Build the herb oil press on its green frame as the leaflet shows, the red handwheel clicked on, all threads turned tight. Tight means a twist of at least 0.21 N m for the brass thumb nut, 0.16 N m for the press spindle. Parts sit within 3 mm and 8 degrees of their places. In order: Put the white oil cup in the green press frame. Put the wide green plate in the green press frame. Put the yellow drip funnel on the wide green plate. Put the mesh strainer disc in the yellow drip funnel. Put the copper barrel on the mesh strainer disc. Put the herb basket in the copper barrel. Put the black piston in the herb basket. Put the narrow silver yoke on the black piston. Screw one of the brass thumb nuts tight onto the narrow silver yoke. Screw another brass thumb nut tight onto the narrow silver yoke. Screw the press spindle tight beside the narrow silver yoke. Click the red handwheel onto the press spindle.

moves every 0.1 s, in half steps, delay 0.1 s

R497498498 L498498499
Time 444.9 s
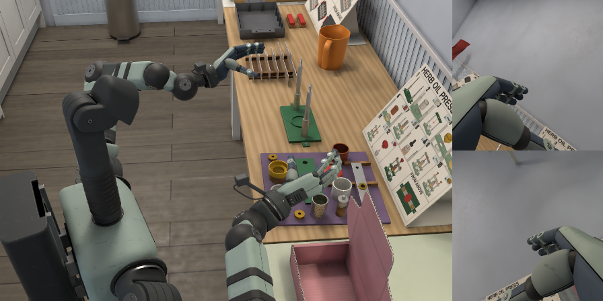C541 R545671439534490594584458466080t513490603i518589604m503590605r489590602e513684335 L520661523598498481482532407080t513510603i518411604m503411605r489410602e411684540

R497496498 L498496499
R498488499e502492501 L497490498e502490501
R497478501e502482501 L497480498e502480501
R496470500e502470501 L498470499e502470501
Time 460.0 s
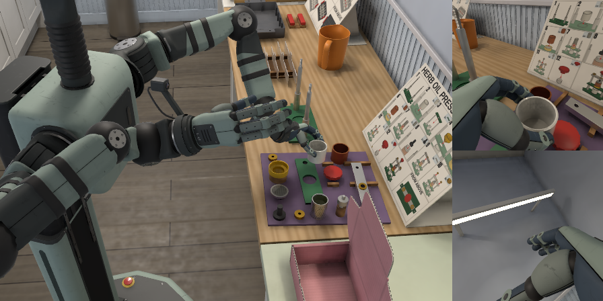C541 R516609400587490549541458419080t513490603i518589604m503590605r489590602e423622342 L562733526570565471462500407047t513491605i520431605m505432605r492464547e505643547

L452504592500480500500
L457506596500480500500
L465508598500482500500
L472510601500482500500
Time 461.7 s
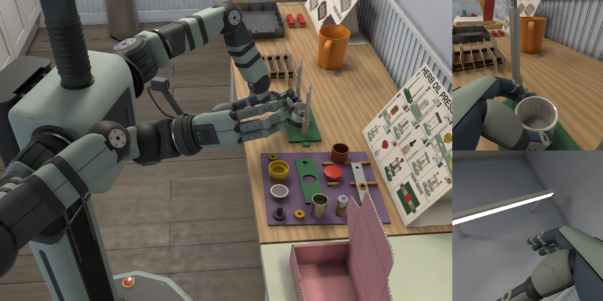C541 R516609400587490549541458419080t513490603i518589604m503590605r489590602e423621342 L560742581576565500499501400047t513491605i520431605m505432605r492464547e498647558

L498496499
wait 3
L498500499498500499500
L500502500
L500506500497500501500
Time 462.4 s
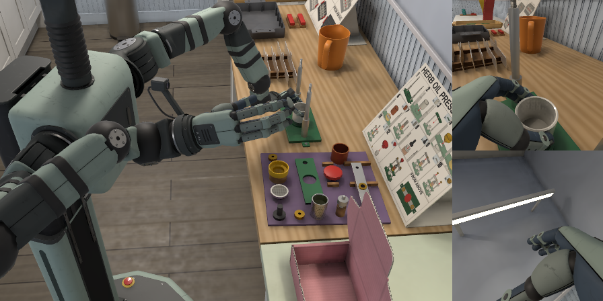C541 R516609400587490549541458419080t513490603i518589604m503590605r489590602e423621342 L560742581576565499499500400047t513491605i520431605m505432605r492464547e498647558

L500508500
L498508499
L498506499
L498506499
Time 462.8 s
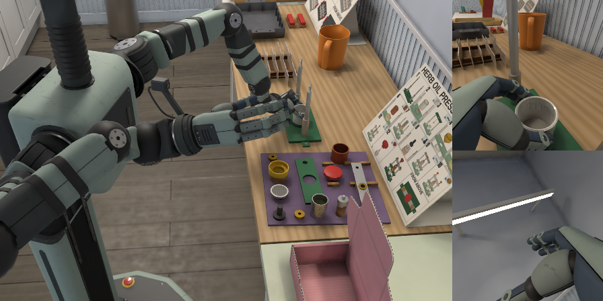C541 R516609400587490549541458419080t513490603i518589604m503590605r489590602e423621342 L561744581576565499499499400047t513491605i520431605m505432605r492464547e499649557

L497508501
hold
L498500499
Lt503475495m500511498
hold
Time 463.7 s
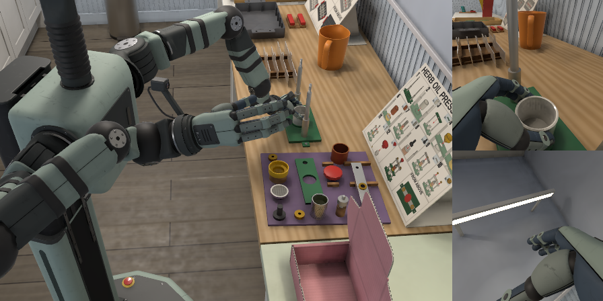C541 R516609400587490549541458419080t513490603i518589604m503590605r489590602e423622342 L561746581576565499499499400048t513492604i521431605m506431605r492464547e500650557

hold
Lt500499500i500499500m500499500
Lt500501500i500499500m500499500
Lt500504500i500495500m500495500
Lt500508500i499492500m500491500r500501504
L497498501m499493500
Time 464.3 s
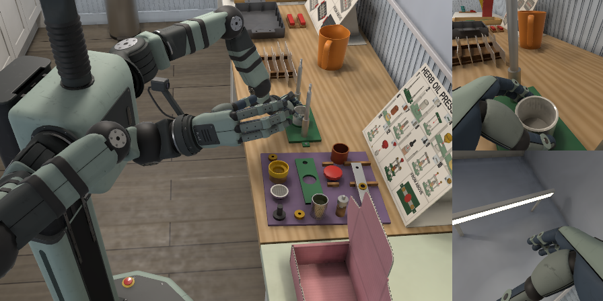C541 R516609400587490549541458419080t513490603i518589604m503590605r489590602e423622342 L561746581576565499499499400059t513497605i521425605m506425605r492464547e500650557

Lt500503500r500501504
Lr500501505
hold
Lr500501504
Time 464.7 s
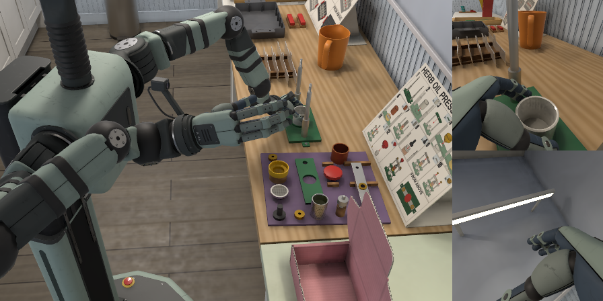C541 R516609400587490549541458419080t513490603i518589604m503590605r489590602e423621342 L561746582576565499499499400066t513500605i520422605m505422605r492466554e499650557

hold
hold
L484488499
L470476495500502500500
L464466482504512505500
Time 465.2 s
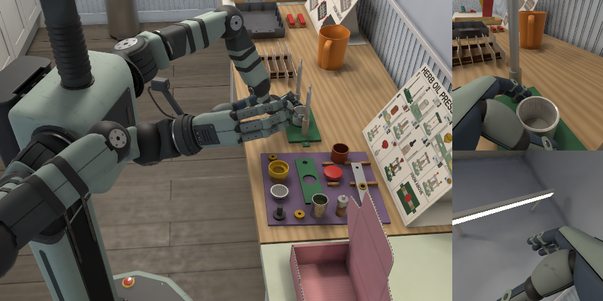C541 R516609400587490549541458419080t513490603i518589604m503590605r489590602e423621342 L559744581576565499499499400066t513500605i520422605m505422605r492466556e498647559

L462462467510522511500
L466462448517532515500
L473466434519540519500
L483474421521544520500
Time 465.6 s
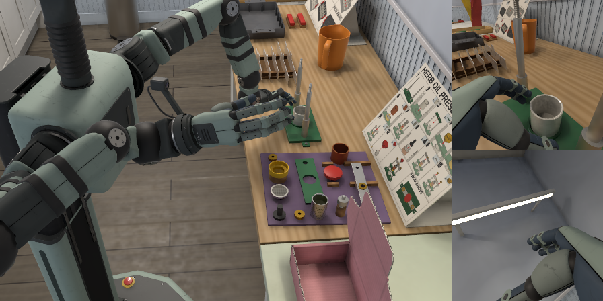C541 R516608401587490549541458419080t513490603i518589604m503590605r489590602e423621342 L551737573569572491480506402066t513500605i520421605m505422605r492466556e499635554

L491482416521542520500
L499488415520542522500
L505492413520544522500e529476424
L508496415521544520500e525480422
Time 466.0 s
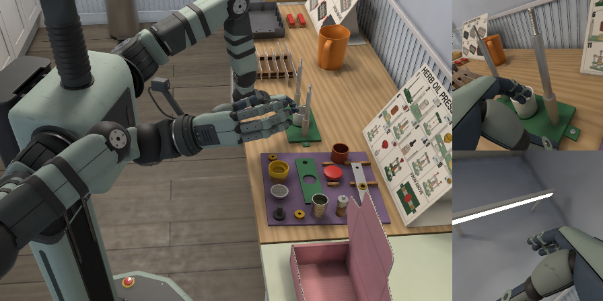C541 R516609400587490549541458419080t513490603i518589604m503590605r489590602e423621342 L550734554552584483449515415066t513500605i520421605m505422605r492466556e505628539

L511500415521544520500
L515502412520544522500
L519502413520544522500
L521504414520542522500
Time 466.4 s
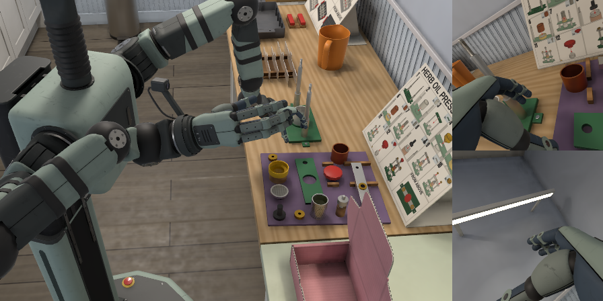C541 R516609400587490549541458419080t513490603i518589604m503590605r489590602e423621342 L552735536532593483422515440066t513500605i520421605m505422605r492466556e508625523

L521506414521542520500
L521506414521542520500
L521506417520542522500
L524506420518540521500
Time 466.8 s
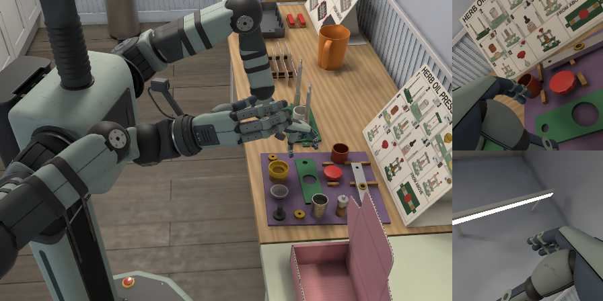C541 R516609400587490549541458419080t513490603i518589604m503590605r489590602e423621342 L557737517512599491405509469066t513500605i520421605m505422605r492466556e509624508

L520506430515536517500
L514514452511526512500
L507520474506514506500
L501514491
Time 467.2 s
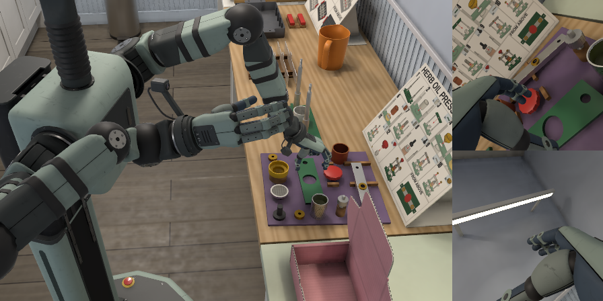C541 R516609400587490549541458419080t513490603i518589604m503590605r489590602e423621342 L561739504499600500400499493066t513500605i520421605m505422605r492466556e509626501

L500504500
L499500502500500500500
hold
hold
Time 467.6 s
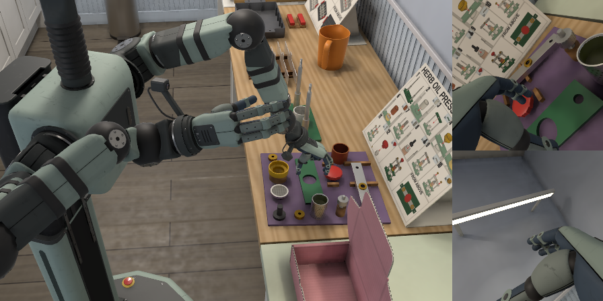C541 R516609400587490549541458419080t513490603i518589604m503590605r489590602e423621342 L561741504499600500400499494066t513500605i520421605m505422605r492466556e510627500

hold
hold
L498498503
L500500504
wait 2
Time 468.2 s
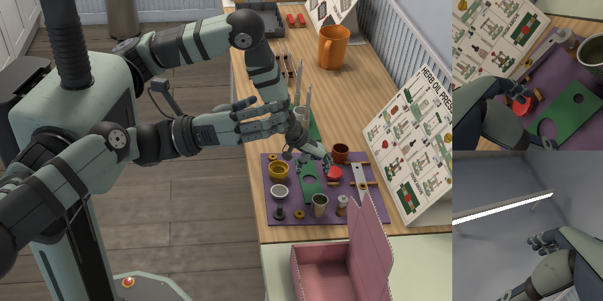C541 R516609400587490549541458419080t513490603i518589604m503590605r489590602e423621342 L561741504499600500400499494066t513500605i520421605m505422605r492466556e510627501

hold
L499512502501500498500
L498526503
L499534502499500497500
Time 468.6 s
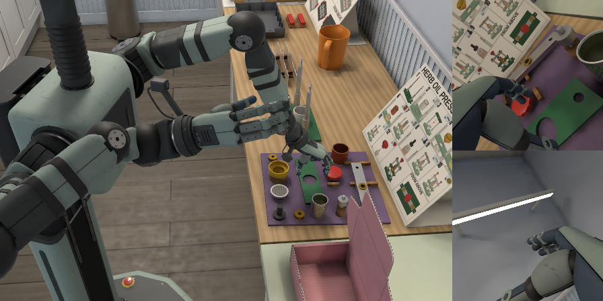C541 R516609400587490549541458419080t513490603i518589604m503590605r489590602e423621342 L561744504499600501400499494066t513500605i520421605m505422605r492466556e511630500

L501534503
L499532502
L499530502
L499528502
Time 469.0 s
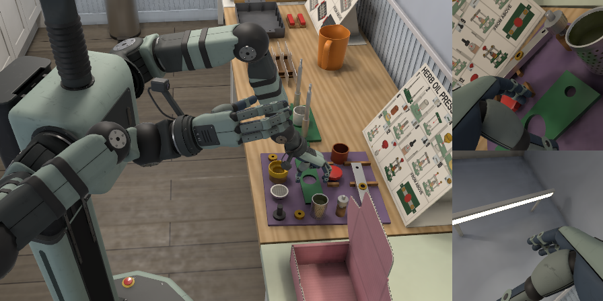C541 R516609400587490549541458419080t513490603i518589604m503590605r489590602e423621342 L561751504500600500400500494066t513500605i520421605m505422605r492466556e513637500

L497526501
L497514501
hold
Lt500498500i500502500m500502500
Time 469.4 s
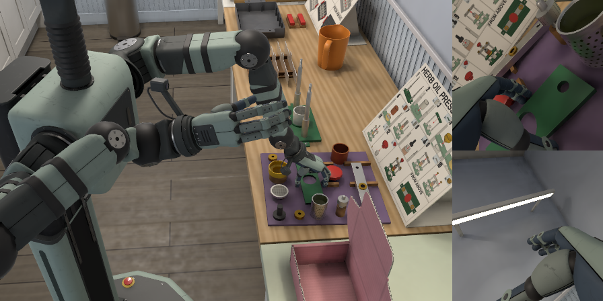C541 R516609400587490549541458419080t513490603i518589604m503590605r489590602e423621342 L561754504501600500400501494066t513500605i520422605m505422605r492466556e513640500

Lt500495500i500505500m500505500
Li500505500
Lt500494500i500505500m500505500
Lt500494500i500505500m500505500
Lt500494500i500501500m500505500
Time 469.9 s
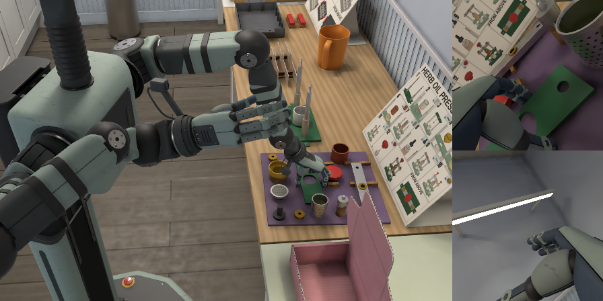C541 R516609400587490549541458419080t513490603i518589604m503590605r489590602e423622342 L561754504500600500400500494058t513498604i520427605m505426605r492466556e513640500

Lt500494500m500505500
L498504503t500494500i500503500m500502500
Lt501481499i499510500m500508499r500500498
Lt502469496i499515499m500513498
Lt502466494i499516498m500515497r500500497
Lt502465493i499517498m500516497
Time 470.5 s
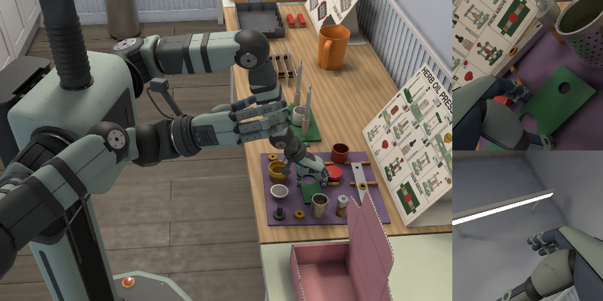C541 R516609400587490549541458419080t513490603i518589604m503590605r489590602e423621342 L561754504500600500400500494052t513495604i520430605m505429605r492466554e513640501

Lr500500498
Lr500500498
Lr500500498
L499500502
L498484503r500500498
L497464505
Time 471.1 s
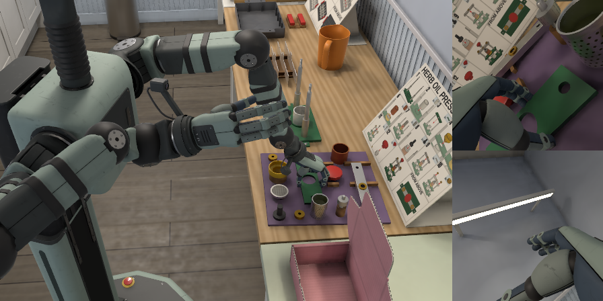C541 R516609400587490549541458419080t513490603i518589604m503590605r489590602e423622342 L561753505500600500400500494052t513494605i520430605m505429605r492466550e513639501

L492446516
L484438533r500499498
L478430550
L477424563
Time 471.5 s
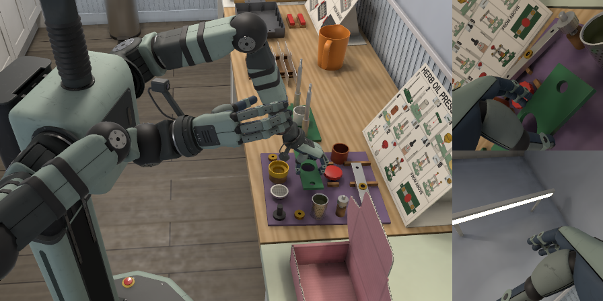C541 R516609400587490549541458419080t513490603i518589604m503590605r489590602e423621342 L559741511500600500400500494052t512494605i520429605m505429605r492466548e510627505

L478422569
L480426570t503467493r500499499
L482426571
L484426575
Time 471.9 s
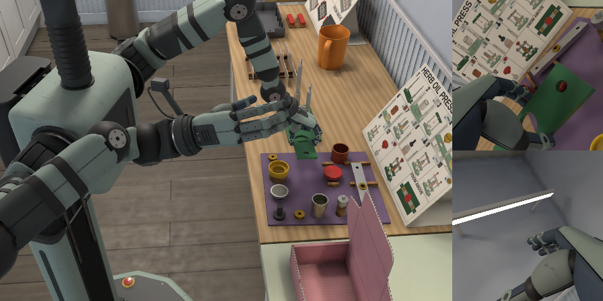C541 R516609400587490549541458419080t513490603i518589604m503590605r489590602e423622342 L555725526500600500400501493052t513494605i520429605m505429605r492465547e503613516

L486428576501498498500
L490430576
L493432578500500500500
L499434582
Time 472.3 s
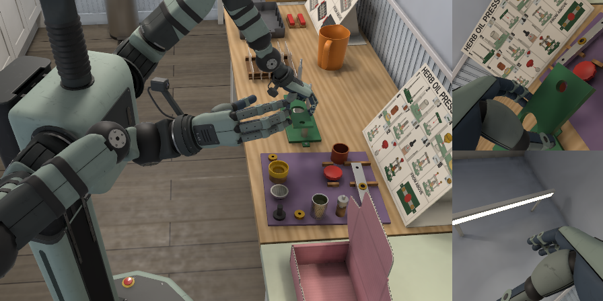C541 R516609400587490549541458419080t513490603i518589604m503590605r489590602e423622342 L553710543501600500400501493052t513494605i520429605m505429605r492464547e493603526

L504438585
L509444588
L518452589
L526460587
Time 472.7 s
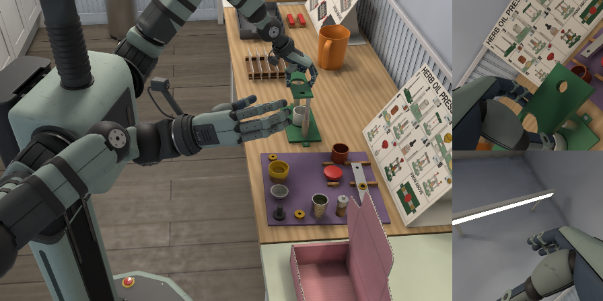C541 R516609400587490549541458419080t513490603i518589604m503590605r489590602e423622342 L555698561501600500400501493052t513494605i520429605m505429605r492464547e488601535

L533474579501498498500
L532488565
L521504542
L509514520
